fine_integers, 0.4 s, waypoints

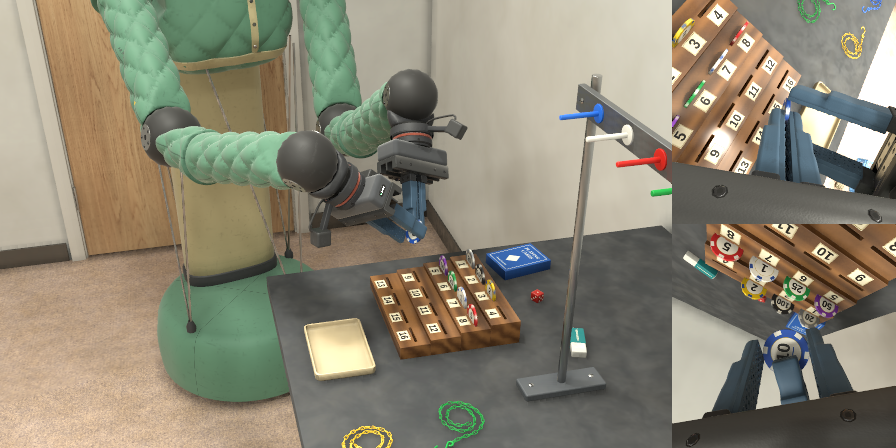R 1042 16 150, 11 73 -68, -81 -32 -48, 37. L 1031 34 159, 61 -27 -75, 11 -90 41, 2. Camera 2045 -497 774, -82 32 -47, 38 92 -4
104175,1638,15001,-20512,11325,3525,3747,103091,3393,15915,26174,3390,8554,192

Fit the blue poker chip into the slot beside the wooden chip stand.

104170,1666,15012,-20511,11342,3496,5947,103121,3443,15827,26196,3401,8576,0
